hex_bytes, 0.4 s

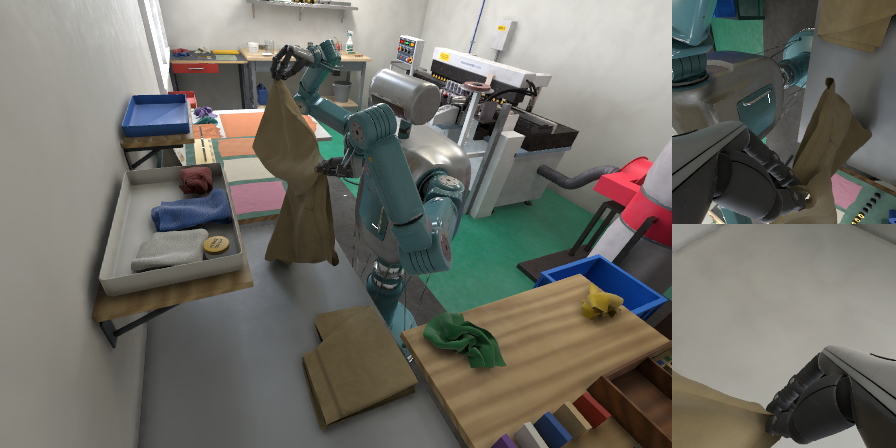R -160 232 1054, -58 65 -49, -45 -76 -47, 0, tips 14 37 125, 21 49 125, 5 52 126. L 1 359 709, -75 42 51, -64 -64 -42, 0, tips 16 -35 125, 21 -50 126, 5 -47 126. Base. Camera 860, 4 59 80, 100 -7 0

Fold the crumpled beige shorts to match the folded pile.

82585B6CC7A5803811FFF800800800800800800800800800752838798800800800FFF800800800800800800800800800800800800
